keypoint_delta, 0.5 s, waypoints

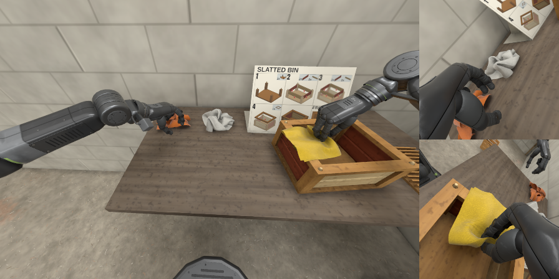R 372 323 332, 3 100 0, -100 3 -7, 0, tips 13 34 124, 20 49 125, 5 49 125, -10 43 56, -22 42 51. L -136 346 420, 19 95 23, -61 30 -73, 40, tips 15 -19 124, 24 -74 125, 6 -74 125, -10 -40 66, -21 -39 59. Base. Head 3 35. Camera 468, -1 70 71, 100 1 0

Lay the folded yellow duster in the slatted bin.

R506512500503499500503500500t505528489i499487494m500489493r500500500l500500500 L500500500497502497503499503t500500500i500500500m500500500r500500500l500500500 B500500500 E501500
